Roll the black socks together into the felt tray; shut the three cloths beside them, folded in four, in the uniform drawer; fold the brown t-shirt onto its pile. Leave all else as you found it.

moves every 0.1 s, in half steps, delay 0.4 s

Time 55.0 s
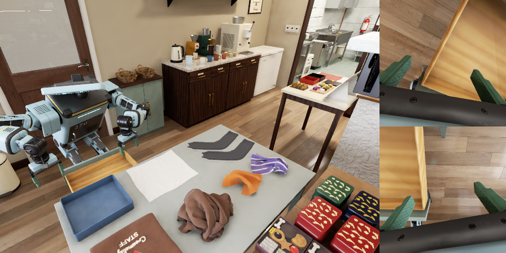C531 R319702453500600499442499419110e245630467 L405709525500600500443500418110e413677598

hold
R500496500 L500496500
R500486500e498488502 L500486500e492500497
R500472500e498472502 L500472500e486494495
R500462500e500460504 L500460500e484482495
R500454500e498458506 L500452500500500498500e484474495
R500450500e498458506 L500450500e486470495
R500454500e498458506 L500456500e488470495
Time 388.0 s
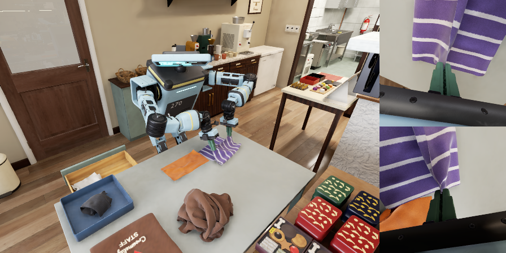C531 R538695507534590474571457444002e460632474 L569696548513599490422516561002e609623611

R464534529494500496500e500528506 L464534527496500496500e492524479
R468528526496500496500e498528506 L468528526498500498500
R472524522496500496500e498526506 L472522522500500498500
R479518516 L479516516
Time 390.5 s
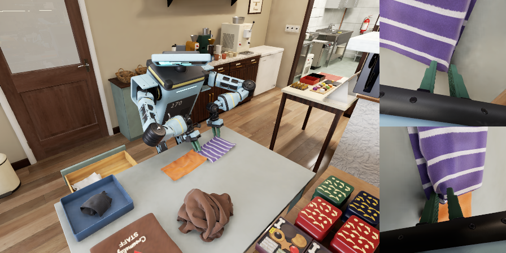C531 R517708522544583465565444448019e455647476 L552709565520597483424526560022e607634608

R483486513500500500506 L498476504504490504504
R490480505502502502500 L500476502504488504500
R492476497504504504504 L504476498502486504503
R492472493507508509500e499476492 L508474497502482506500
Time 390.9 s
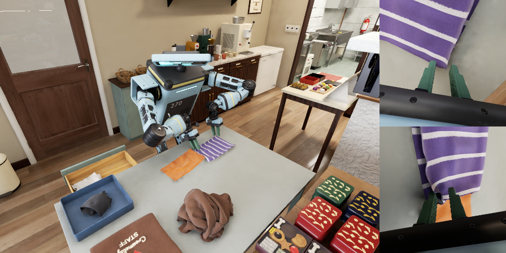C531 R514707525544583465565444449022e456648477 L551706566519597486422524558026e607633608

R491468491511512511504e497472490 L512474495504478506504
R489464491513514511500e491472489 L517474493503476508500
R487462489513516513504 L519476491503474508503
R485464487515518515500 L517478491503474508500
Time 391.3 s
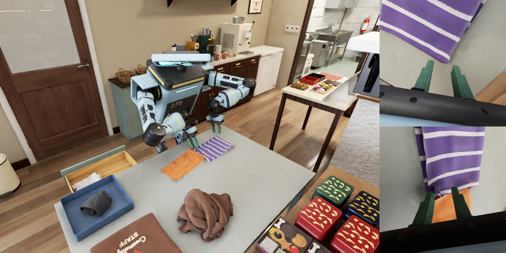C531 R511702526540585466565448445032e456645475 L552700566517598489415520550033e608630610

R485468487517520517504 L517480493505474508504e505484514
R485474489517520515500 L517484491505472508500e503486512
R485478487515518513500 L515488491503472508500e503492512
R485486483511520509500 L513494493502472506500
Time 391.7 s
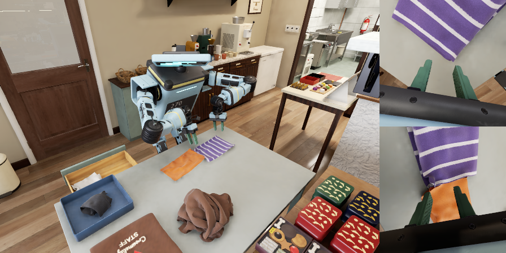C531 R508694523528592472562460432040e453639473 L555695565512599495406513533040e609627613

R484490479510526505500 L513494491500472502500
R482492475508528503500 L513494491500470502500
R480494470508530503503 L513496491500468502503
R480494466508532501500 L513498491498466502500
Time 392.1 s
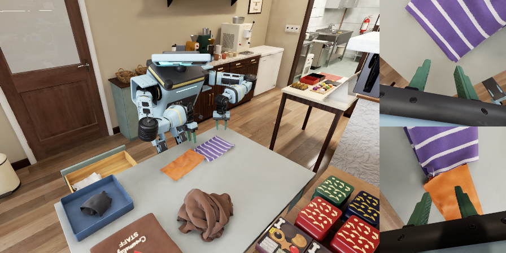C531 R505689520515597479554475420044e448636471 L559692563506600499401507512044e610625616

R479494462510534501500 L513498491498464502500
R477494460510534503500 L513498491500464502500
R477494458508534503503 L511498491500466502503
R477494458508532501500 L511498491500466502500
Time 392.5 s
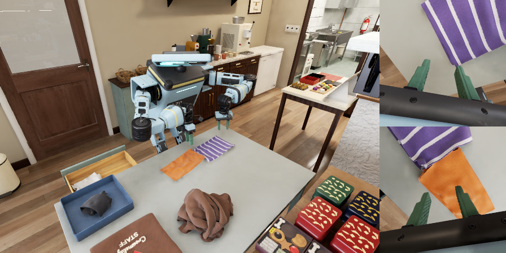C531 R501688515509598483537480409047e442635470 L561691561505600500401505491047e610625617

R477496458510532501500 L511498491500466502500e500494500
R479496458510532501500 L511498491498466502500
R479496460508530503500 L511496491498468502500
R481496462508528503500 L511498493500470502500
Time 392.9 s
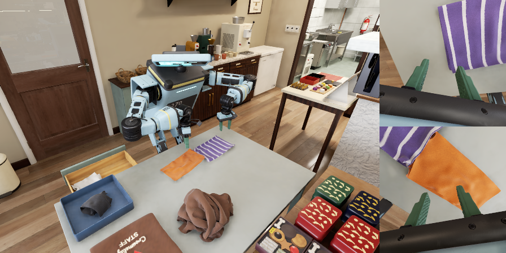C531 R496686506505599488512487402050e431634470 L564691559503600500407503464050e610626618

R482496467506526500504 L509498493500472502504
R482498469506524500500 L507500492500476502500
R486498473506522502500 L506500494500480500500
R490498477504518502500 L506500494500482500500
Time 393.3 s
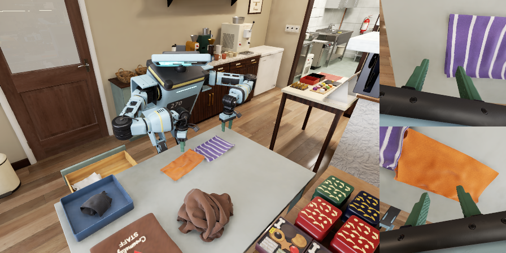C531 R491685497502600494488494401050e420633471 L566690557502600500419501442050e610626619

R491498483504512500500 L504498496500486502500
R495498490502506500500 L502498498
R498500496500502500500 L500500498498498500500
R502500500
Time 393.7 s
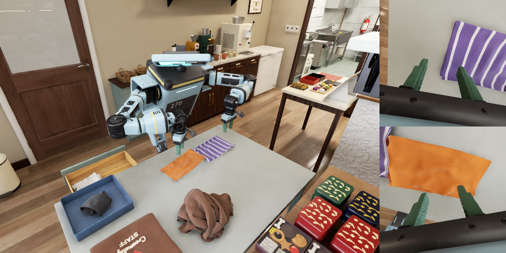C531 R487685490500600499470499405054e413632472 L568690556501600500431501427054e610626619

hold
hold
hold
R491512489500508500500 L498510498500502500500
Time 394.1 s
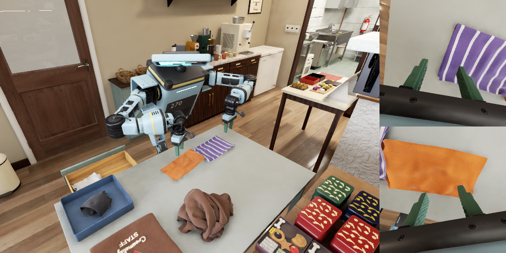C531 R487685489500600500467500406054e411632472 L568690555500600500434500425054e610627619

R484526479502518498496e473500508 L496520496500504502496
R476538468504526498500e463502511 L491528491498504502500
R473544462504530498500e461506513 L489532489496504504500
R469550460504534498500 L489538487496506504500
R469550458502534496496 L491540487496506504496
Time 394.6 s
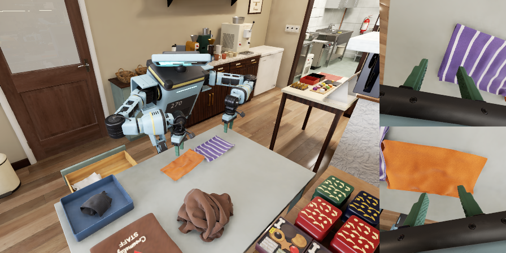C531 R486686487500600500463500407052e409632473 L568691555500600500433499426054e610628619

R471550460502532496500 L491540489498506504500
R473550464502528498500 L491538491498506502500e497516490
R480542474502520498500 L492534493498504502500e497512492
R487534483502514498500 L494530496498502502500
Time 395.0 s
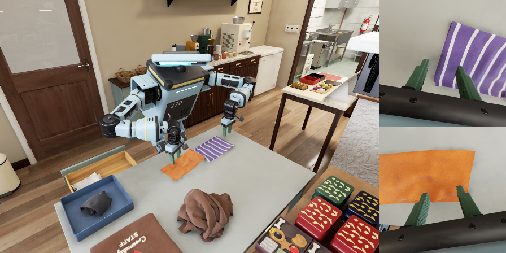C531 R480696479502600503442504419046e401634476 L566699552497600497430496428046e609633617

R495528492 L498524498
R498524500500502500497 L500522500500500500497
R500516500 L500518500
R500512500 L500514500
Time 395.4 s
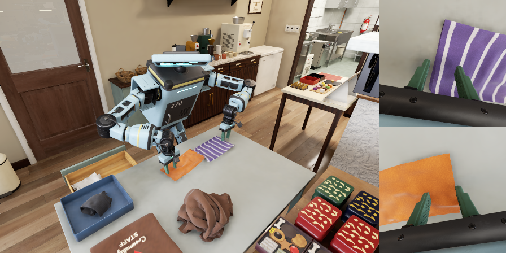C531 R474706472505600505428507431046e397636478 L564707550495600496428494431046e608636615

R500508500
hold
hold
R502504502502500500495 L498504498498500502495
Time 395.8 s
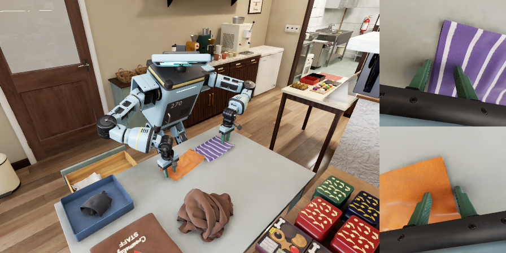C531 R474711471505600505427507433043e397637478 L564711550495600496428493431043e608638615

R506504504502500498488 L496504496498500504488
R508504507504500496500 L491504491496500504500
R507504509504500496493 L491504489496500504493
R509504509504498496500 L491504491
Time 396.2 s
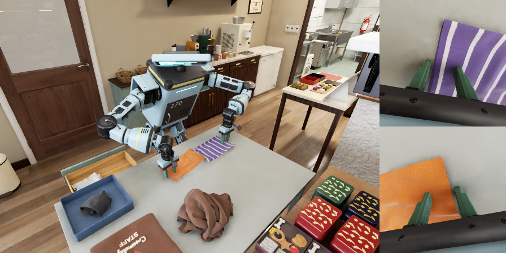C531 R474711471505600504427507432043e397637478 L564711550495600496428494431043e608638615

R509504509504498496493 L493504491496502504493
R509504509504500496500 L491506491496502506500
R509504509504500496493 L493506491496500506492
R509506509504498496500 L491506489
